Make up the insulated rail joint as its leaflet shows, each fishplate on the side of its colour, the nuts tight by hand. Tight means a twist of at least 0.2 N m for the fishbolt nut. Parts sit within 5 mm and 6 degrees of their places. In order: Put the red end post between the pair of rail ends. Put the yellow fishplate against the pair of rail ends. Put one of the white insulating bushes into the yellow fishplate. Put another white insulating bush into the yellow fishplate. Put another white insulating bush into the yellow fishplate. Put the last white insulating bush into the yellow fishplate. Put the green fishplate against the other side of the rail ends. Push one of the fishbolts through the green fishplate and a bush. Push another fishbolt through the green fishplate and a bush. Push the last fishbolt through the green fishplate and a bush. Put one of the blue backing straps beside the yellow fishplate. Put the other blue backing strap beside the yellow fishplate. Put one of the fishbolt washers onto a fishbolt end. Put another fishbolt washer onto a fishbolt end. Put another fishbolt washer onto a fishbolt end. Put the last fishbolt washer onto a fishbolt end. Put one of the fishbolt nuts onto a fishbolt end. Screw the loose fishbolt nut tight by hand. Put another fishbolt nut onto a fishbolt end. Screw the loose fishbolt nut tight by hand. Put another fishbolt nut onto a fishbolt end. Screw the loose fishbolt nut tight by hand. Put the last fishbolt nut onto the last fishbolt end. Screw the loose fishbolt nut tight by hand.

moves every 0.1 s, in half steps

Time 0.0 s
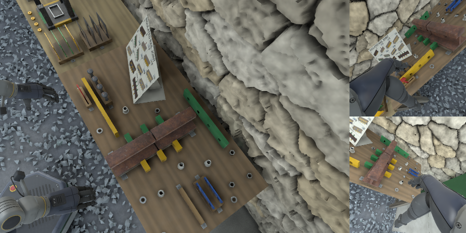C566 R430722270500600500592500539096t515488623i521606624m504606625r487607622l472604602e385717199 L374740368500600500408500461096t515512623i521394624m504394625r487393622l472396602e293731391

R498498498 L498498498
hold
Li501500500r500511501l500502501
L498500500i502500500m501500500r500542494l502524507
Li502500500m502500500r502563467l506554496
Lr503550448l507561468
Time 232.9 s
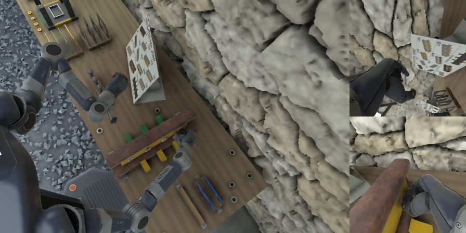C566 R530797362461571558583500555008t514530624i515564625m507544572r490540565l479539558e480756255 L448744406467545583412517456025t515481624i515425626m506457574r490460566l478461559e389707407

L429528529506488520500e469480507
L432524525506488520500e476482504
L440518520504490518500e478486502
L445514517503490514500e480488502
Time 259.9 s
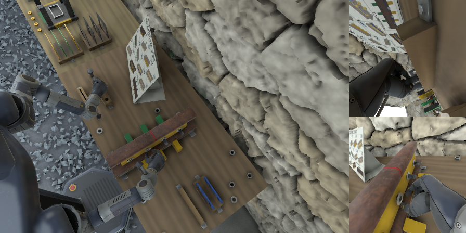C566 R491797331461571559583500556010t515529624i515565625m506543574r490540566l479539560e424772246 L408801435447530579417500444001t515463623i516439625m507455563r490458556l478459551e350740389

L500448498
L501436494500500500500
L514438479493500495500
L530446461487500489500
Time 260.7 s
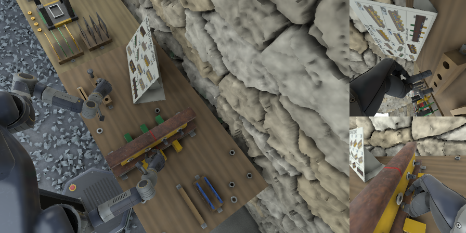C566 R491797331461571559583500556010t515529624i515565625m506543574r490540566l479539560e424771246 L422784419453554570417500444001t516463624i516439625m507455563r490457556l478458551e351740390

L565478421470500479500
L564478419468500477500
L565480421468500477500
L565480423470502479500e553534483
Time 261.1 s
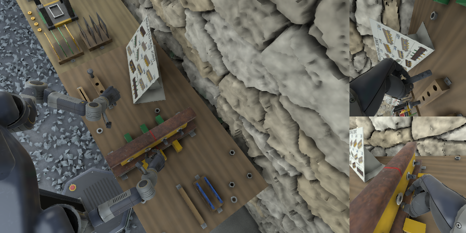C566 R491797331461571559583500556010t515529624i515565625m506543574r490540566l479539560e424771246 L437780401465577553417500444001t516463624i516439625m507455563r490457556l478458551e361749386

L565480423470502479500e557530482
L565480421470500477500e556530478
L563480421470500477500e556526478
L563480423470500477500e554520479
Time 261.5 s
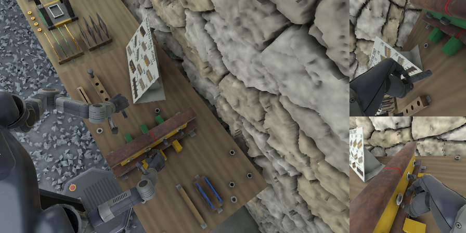C566 R491797331461571559583500556010t515529624i515565625m506543574r490540566l479539560e424772246 L450777385477590536417501445001t515463624i516439625m507455563r490457556l478458551e373755381

L563482423470500477500e552516479
L561482428470500479500e547514483
L548486441476502482500e537508486
L534488456482500486500e523506490
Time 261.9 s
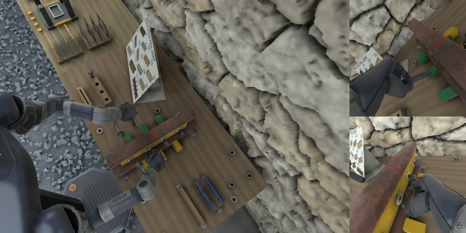C566 R491797330461571559583500556010t515529624i515565625m506543574r490540566l479539560e423772246 L466774367493599512417501445002t515463624i516439625m507455563r490457556l478458551e384758377

L516492478
L503496492
hold
L498498500498502498500
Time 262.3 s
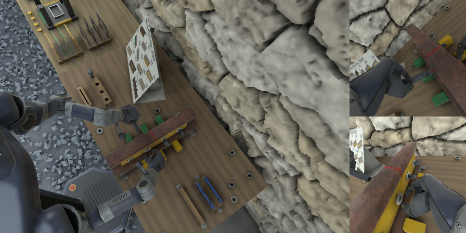C566 R491797330461571559583500556010t515529624i515565625m506543574r490540566l479539560e423772246 L468773364496600509417502444002t515463624i516439625m507455563r490457556l478458551e385758376

hold
L498498498500500500500
hold
hold
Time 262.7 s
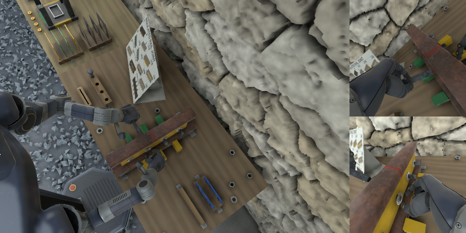C566 R491797330461571559583500556010t515529624i515565625m506543574r490540566l479539560e423772246 L468774364497600508417502445002t515463624i516439625m507455563r490457556l478458551e385759376

hold
hold
hold
L498498500
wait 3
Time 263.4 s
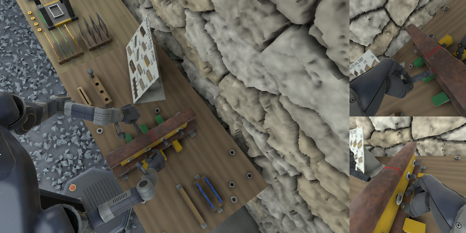C566 R491797330461571559583500556010t515529624i515565625m506543574r490540566l479539560e423772246 L468774365497600508417502445002t515463624i516439625m507455563r490457556l478458551e385759376

R494500505 L498508498
R489502511 L498522496500500498500
R485502516 L496536496500500496500
R487502515 L496544496499500494500
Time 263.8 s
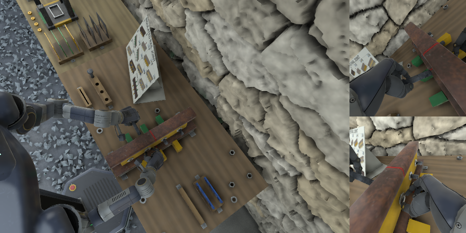C566 R489797333461571559583500556010t515529624i515565625m506543574r490540566l479539560e423772246 L468780364499600507417503445002t515463624i516439625m507455563r490457556l478458551e381761373

L497550494499500494500e461518474
R496498500 L497548492497500494500e463514475
L499540492495500492500e468512477
L501530492493500491500
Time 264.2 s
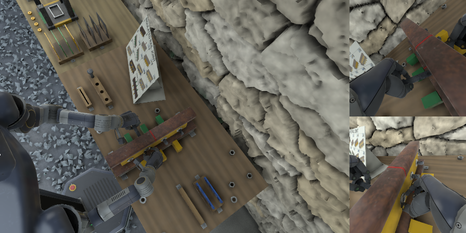C566 R489797334461571559583500556010t515529624i515565625m506543574r490540566l479539560e423772246 L468790363504600505417506445002t515463624i516439625m507455563r490457556l478458551e373764367

R498500500 L503520492491500493500
Rt501500501 L503510492489500493500
L503504494491500493500
Ri500499500 L502502498491500493500
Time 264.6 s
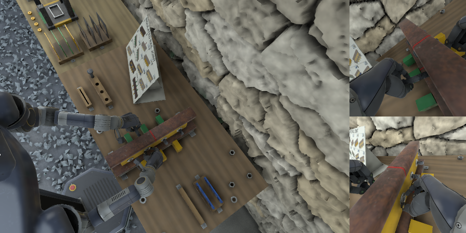C566 R489797334461571559583500556010t515529625i515565625m506543574r490540566l479539560e423772246 L470793361508600499417506444002t515463624i516439625m507455563r490457556l478458551e369765364

Ri499499500 L498506496489500493500
Rt501500500 L496508496487500491500
L498508496485500489500
L502508496485500489500
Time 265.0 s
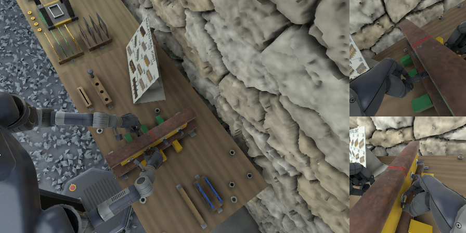C566 R489797334461571559583500556010t515529625i515565625m506543574r490540566l479539560e423772246 L470795360516598487418506444001t515463624i516439625m507455563r490457556l478458551e364766363

L502506496487500491500
L502504496489500493500
Rt501500499 L500500496
hold
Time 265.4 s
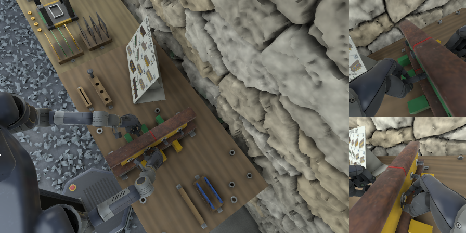C566 R489797334461571559583500556010t515529624i515565625m506543574r490540566l479539560e423772246 L471796359519596481418505443001t515463623i516439625m507455563r490457556l478458551e362765363

Lt507463479i509540475
Ri500499500
L498498498500500498500
L500500496498500496500
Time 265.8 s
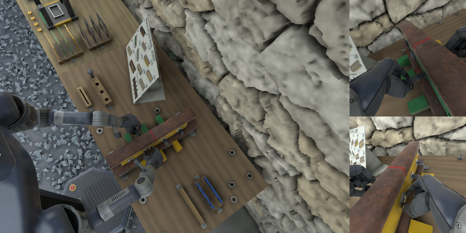C566 R489797334461571559583500556010t515529624i515565626m506543574r490540566l479539560e423772246 L471796359520596481418506443002t516464624i515439625m507455563r490457556l478458551e362765363

L500502496496500496500
Rt501500501 L501502494493500495500
L505502489493500495500
L509502485494500497500
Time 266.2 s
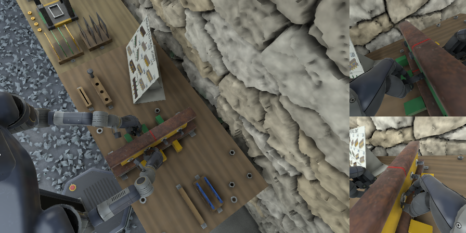C566 R489797334461571559583500556010t515529625i515565626m506543574r490540566l479539560e423772246 L472797357523594477418506443002t516464624i516439625m507455563r490457556l478458551e361765362

L510500479
L513498473498500498500
Rt502500500 L517498470
Ri500500499 L516498474
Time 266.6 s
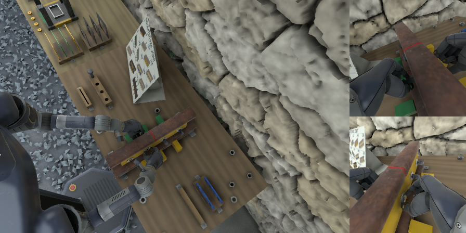C566 R489797334461571559583500556010t515529625i515565626m506543574r490540566l479539560e423772246 L476798352524594475418506443002t516464624i515439625m507455563r490457556l478458551e364767358

L510498483t505463479
L505496491
L500496498
hold
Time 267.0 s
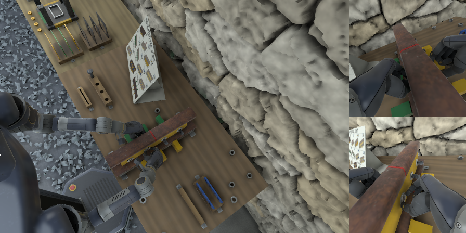C566 R489797334461571559583500556010t515529625i515565625m506543574r490540566l479539560e423772246 L477798350524594475418506443002t515464624i515439625m507455563r490457556l478458551e366768356

hold
Ri500500501 L498500498t504471487i506532484
Lt501490497i502512496
Lt500501500i500499500
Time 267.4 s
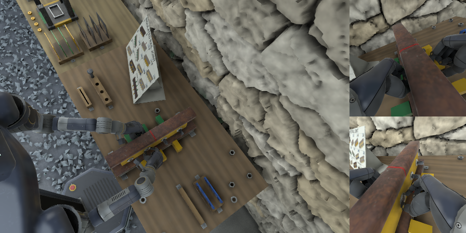C566 R489797334461571559583500556010t515529625i515565626m506543574r490540566l479539560e423772246 L477798350524594475418506443003t515465624i516439625m507455563r490457556l478458551e366768356

Rt501500499 Lt500501500i499498500
Lt500502499i500497500
Lt500503500i500497500
Lt500515500i500487500m500501505r500502504l501502502
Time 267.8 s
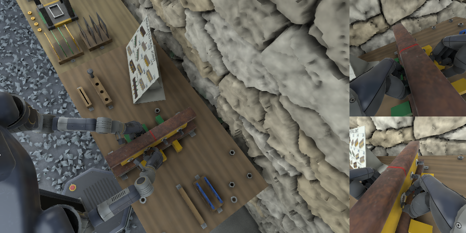C566 R489797334461571559583500556010t515529624i515565626m506543574r490540566l479539560e423772246 L477798350524594475418506443009t515469624i515434625m507455563r490457556l478458551e366768356

Lt500513500i499489500m500502507r500501504l500501503
Rt501501501 Lt500509500i500495500m500502507r500502507l501502506
Lm499500506
Rt500501501 L496498500i500501500r500500504l500500502
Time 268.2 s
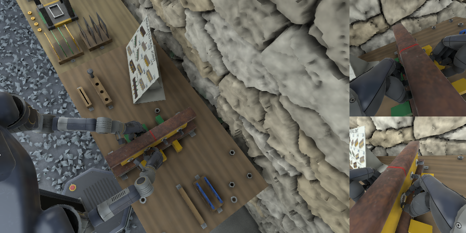C566 R489797334461571559583500556009t515529624i515565626m506543574r490540566l479539560e423772246 L477798350524594475418506443024t515480624i515426625m506457572r490459563l479461557e366768356

L493498509496502500500m500499503r500500502l500500502
L490498519492502499500r500500502
Rt501500500 L488500523490502499500
L486500523490502499500r500500501l500500501
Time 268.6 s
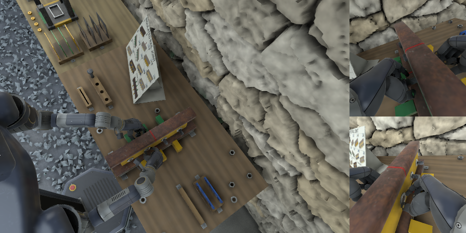C566 R489797334461571559583500556009t515529625i515565626m506543574r490540566l479539560e423772246 L475798354524592469417502444024t515480624i515426625m507456574r490459565l478461559e364767360

Ri500500499 L486498523490500499500
L488498519490500499500
L493498513494500499500
L496498504
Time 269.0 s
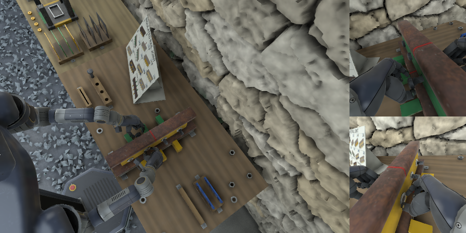C566 R489797334461571559583500556009t515529625i515565625m506543574r490540566l479539560e423772246 L473797357524590464417500444024t515480624i515426625m507456574r490459566l478461559e361765363

Rt501499499
hold
Ri499500501 Lt500496500i500504500
Rt501505499i501498499r500500499 Li500505500
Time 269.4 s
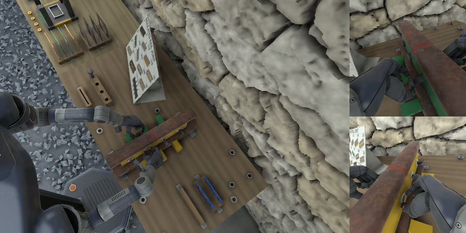C566 R489797334461571559583500556010t515529624i515565625m506543574r490540566l479539560e424772246 L473797357524590464417500444022t515479624i515428625m507456574r490459566l478461559e361765363

Rt501511498i501492498m500500497r500500497l500500498 Lt500496500
Rt501516496i502487496l501500497 Lt500496500i500505500
Rt502515496i502487496m500500497r500500497 Li500505500
Rm500500497r500500497l501501497 Lt500498500i500503500
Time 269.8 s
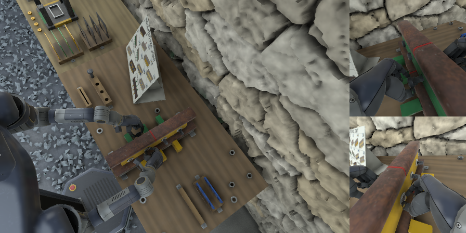C566 R489797334461571559583500556005t514532623i515563624m507543571r490540563l479539557e423772246 L473797357524590464417500444018t515476624i515431626m507456574r490459566l478461559e361765363

Rt502513496i502489496m500500497r500500497 Lt501490498i502510497m500500498r500500499l501500499
Rt502509498i502492498m500500497r500500497l500500498 Lt502482495i503517494m500500497r500500497l501500497
Rt501506499i501495499m500500497r500500497l500500498 Lt502479494i503519494m500500497
Rt501503499i500497499m500500497l500500498 Lt502478494i503520494m500500497r500500497
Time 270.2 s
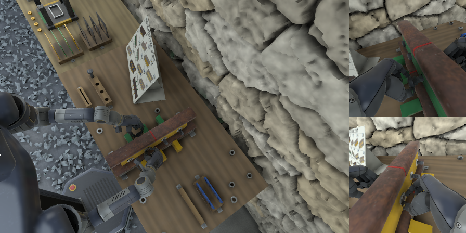C566 R489797334461571559583500556005t514533624i516563625m507543567r490540559l479539554e423772246 L473797357524590464417500444015t515475624i516433625m507456571r490459563l479461556e361765363

Rt501502499i500499500r500501499l500501498 Lt502479494i502520494m500500497r500500497l501499498
Rt501500500i500501500m500501499r500502500l500501500 Lm500500497l501499498
Rm500500501r500502501l500501501 Lm500500497r500500497l500500498
Rt501499500i500502500m500500503r500501502l500500502 Lm500500497l500500498
